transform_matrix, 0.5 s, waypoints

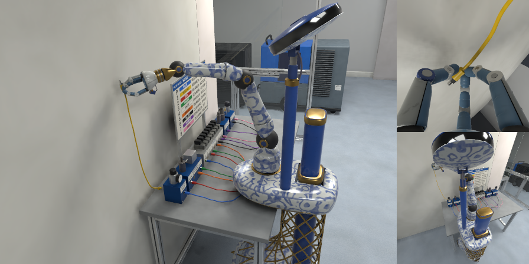R 628 343 1487, 75 63 -19, -64 77 0, 7, tips 0 -16 146, 7 8 144, -4 7 142. Base. Camera -193 1460 1928, 36 -82 -45, -93 -36 -7
matrix: -0.151 -0.641 0.752 0.628 -0.122 0.767 0.629 0.343 -0.981 0.004 -0.194 1.487; gripper: 0.007; thumb: 0.000 -0.016 0.146; index: 0.007 0.008 0.144; middle: -0.004 0.007 0.142
base: 0.000 0.000 0.000

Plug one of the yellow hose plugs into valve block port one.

matrix: -0.126 -0.627 0.769 0.627 -0.096 0.779 0.620 0.342 -0.987 0.005 -0.158 1.505; gripper: 0.010; thumb: 0.000 0.007 0.133; index: -0.015 -0.008 0.126; middle: 0.013 -0.008 0.127
